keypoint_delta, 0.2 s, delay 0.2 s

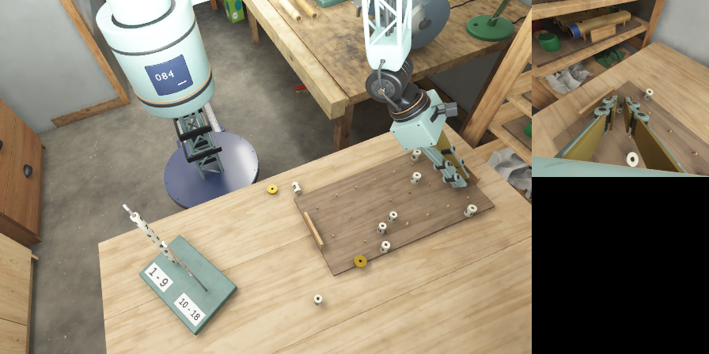R 416 757 498, 58 74 -33, -50 0 -87, 16. Camera 805, -10 81 58, 99 12 0

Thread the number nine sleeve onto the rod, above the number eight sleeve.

R498457499493499487508500514
